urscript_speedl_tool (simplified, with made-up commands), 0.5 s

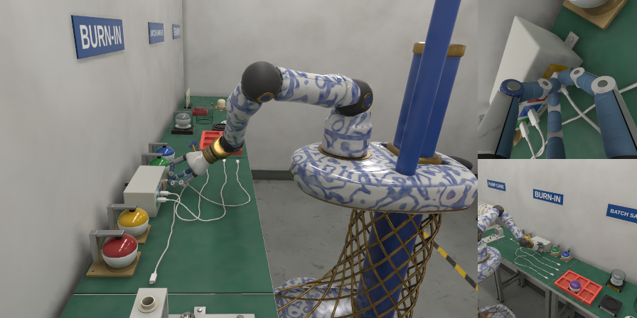R -215 485 1004, -82 56 -4, 56 83 3, 4, tips 0 -4 140, 13 2 144, -13 2 144. Base. Camera 535, 1 37 93, 100 -4 0

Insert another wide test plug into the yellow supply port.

speedl(in_tool([0.000, 0.004, -0.016, 0.00, 0.00, 0.00]), a=5)
rq_move(239)
set_thumb([0.000, -0.011, 0.004])
set_index([0.042, 0.014, 0.022])
set_middle([-0.041, 0.014, 0.023])
set_base([0.000, 0.000, 0.000])
